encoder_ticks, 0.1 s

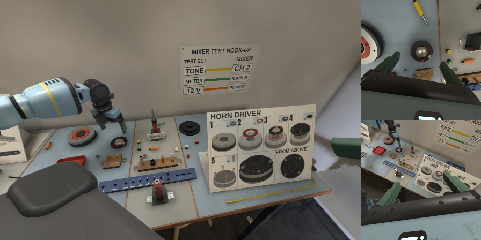R joints 108 37 -36 127 -86 88 11, 384 -76 446, 40 69 -61, 92 -29 27, 110. L joints 101 83 -86 92 87 -81 -154, 432 566 97, 5 2 -100, 29 -96 -1, 104. Torso joints 452. Base. Head 30 38. Camera 162 43 539, 68 39 -62, 50 -87 0
3278,2470,1642,3494,1064,3048,2171,110,3199,2998,1066,3100,3036,1122,296,104,452,0,0,2048,2390,2480

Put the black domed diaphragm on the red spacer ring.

3278,2470,1642,3494,1064,3048,2171,110,3176,2995,1057,3098,3031,1155,298,104,452,0,0,2048,2389,2480
